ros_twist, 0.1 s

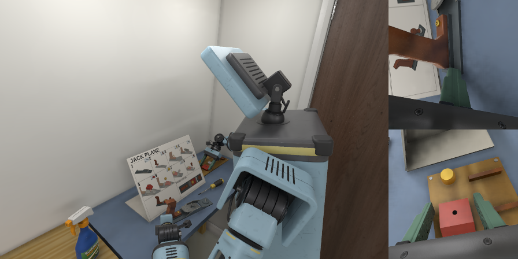R 386 -480 32, 24 65 -72, 94 -34 1, 63. L 381 59 20, 45 -69 -57, -31 48 -82, 0. Base. Camera 20 701 760, 34 -87 -36, -92 -38 6

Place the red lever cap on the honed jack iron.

right_twist: {linear: {x: 0.000, y: 0.000, z: 0.000}, angular: {x: 0.00, y: 0.00, z: 0.00}}
right_gripper: {position: 0.063}
left_twist: {linear: {x: 0.000, y: 0.000, z: 0.000}, angular: {x: 0.00, y: 0.00, z: 0.00}}
left_gripper: {position: 0.000}
cmd_vel: {linear: {x: 0.000, y: 0.000}, angular: {z: 0.00}}
